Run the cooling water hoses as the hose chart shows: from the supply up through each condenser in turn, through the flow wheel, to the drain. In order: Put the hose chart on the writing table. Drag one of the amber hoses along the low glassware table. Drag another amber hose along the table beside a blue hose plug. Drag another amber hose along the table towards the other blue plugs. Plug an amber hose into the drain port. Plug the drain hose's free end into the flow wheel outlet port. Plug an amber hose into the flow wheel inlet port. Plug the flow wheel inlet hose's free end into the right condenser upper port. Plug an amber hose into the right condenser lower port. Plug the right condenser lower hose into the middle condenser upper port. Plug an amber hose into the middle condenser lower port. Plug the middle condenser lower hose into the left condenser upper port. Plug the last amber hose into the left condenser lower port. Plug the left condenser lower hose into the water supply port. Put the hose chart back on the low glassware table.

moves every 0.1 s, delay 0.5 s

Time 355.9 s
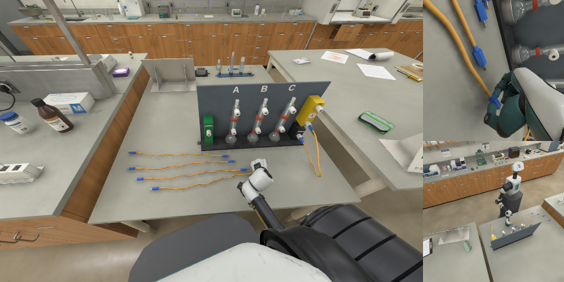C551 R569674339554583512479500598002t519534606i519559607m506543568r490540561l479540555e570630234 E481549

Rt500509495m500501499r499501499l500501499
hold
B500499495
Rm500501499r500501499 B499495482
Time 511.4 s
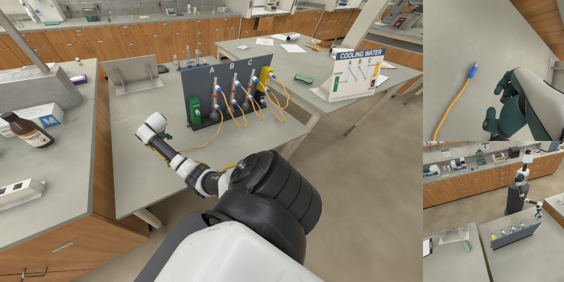C550 R439656381537586536408528527014t517526607i517568608m506544574r490540566l479539559e495623302 E445549

R498503497496515512500
R499502497496515512500
R498501498496515512500
R498501498496515512500
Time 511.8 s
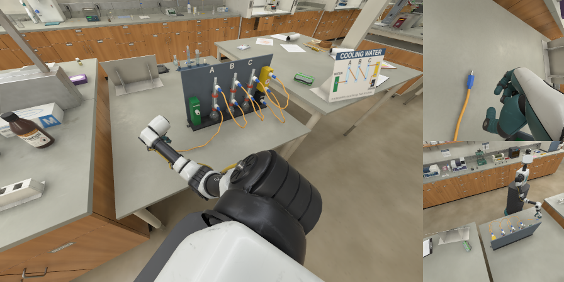C550 R437659379528593524412515546014t517526607i517568608m506544574r490540566l479539559e497624301 E445549

R498501498496515512500
R499501497496515512500
R499500498496515512500
R499501498495514512500
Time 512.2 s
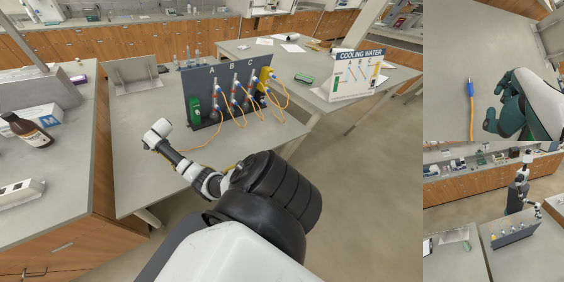C550 R435661378516598513423504564014t517526607i517568608m506544574r490540566l479539559e500626300 E445549

R499500499495514512500
R499500499495514512500
R500500498495514512500
R500500498494514513500
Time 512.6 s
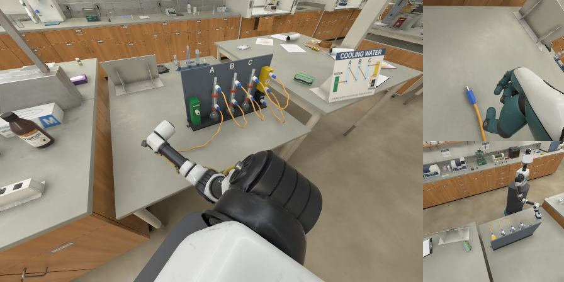C550 R434662377498600504441496581014t517526607i517568608m506544574r490540566l479539559e504627299 E445549

R499500499494514513500
R499502499494514513500
R499503499495513512500
R499503499495512511500
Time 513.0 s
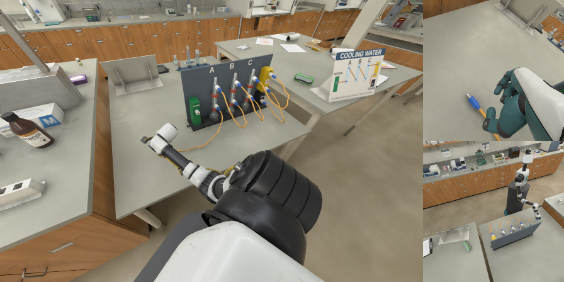C550 R433663377483599499457494590014t517526607i517568608m506544574r490540566l479539559e507628298 E445549

R499505498495511511500
R498508498496508508500
R498510498498505505500
R498506499
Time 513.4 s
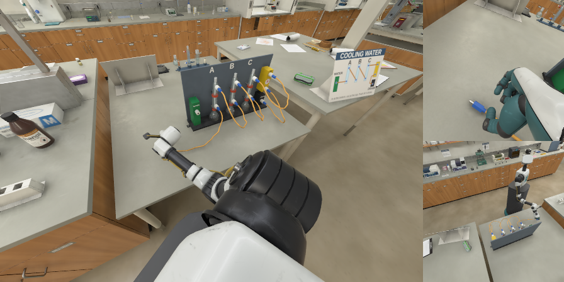C550 R432664377464593496478496597014t517526607i517568608m506544574r490540566l479539559e510629297 E445549

R499501499500501501500
R500498499
hold
hold
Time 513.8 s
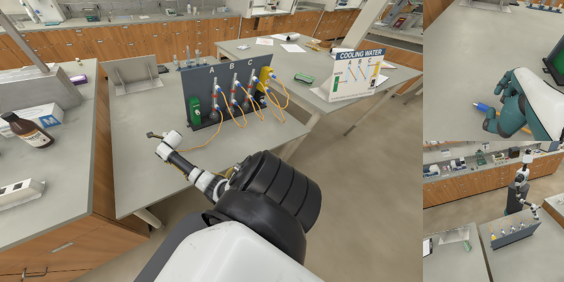C550 R430667377453588495490500599014t517526607i517568608m506544574r490540566l479539559e511630295 E445549

hold
R500498499
R500498500
hold
hold
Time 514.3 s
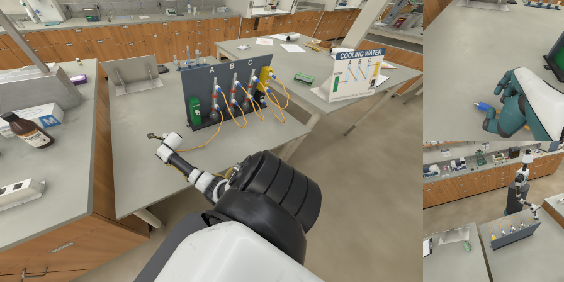C550 R430668377452587495491500600014t517526607i517568608m506544574r490540566l479539559e511630295 E445549

hold
R498506499
R496515498
R494521498
R493522498
R494518498
R497512498
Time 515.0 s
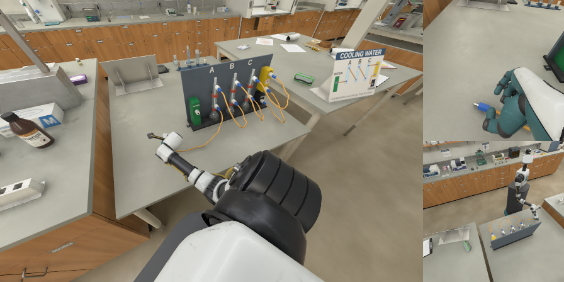C550 R430668377452587496491500600014t517526607i517568608m506544574r490540566l479539559e510630295 E445549

R499505499
hold
hold
hold
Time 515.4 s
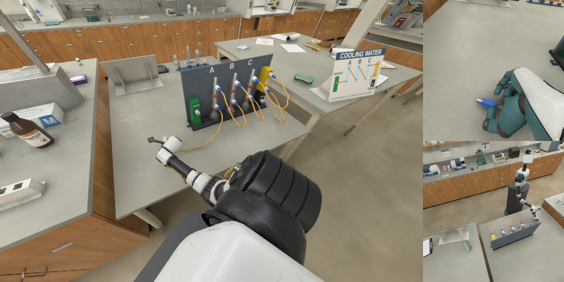C550 R428678377452588495491500600014t517526607i517568608m506544574r490540566l479539559e507630294 E445549

Rt500502500i500497500
Rt500505500i500495500
hold
Ri501495500
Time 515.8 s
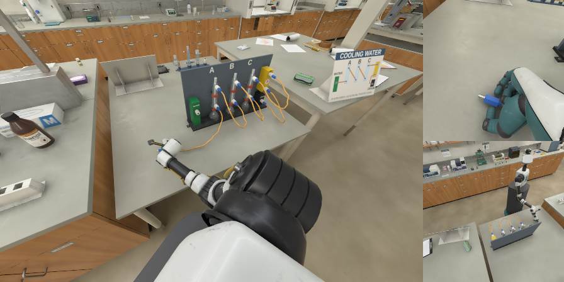C550 R427679377452587496491500600014t517526606i517568608m506544574r490540566l479539559e506630294 E445549

Ri501495500
Ri501495500
Rt499497500i500495500
Rt500500499i500498499
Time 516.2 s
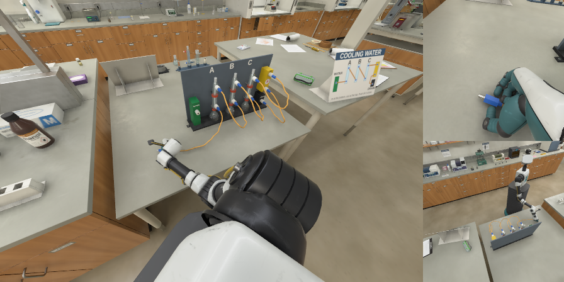C550 R427679377452587496491500600010t518529606i518564608m506544574r490540566l479539559e506630294 E445549

Rt501510496i502490495m500500498r500500498l500501499
Rt502519492i503484490m500500497r500500497l500500497
Rt502522490i504481488m500500497
R500496498t502521489m500500497r500500497l501500497
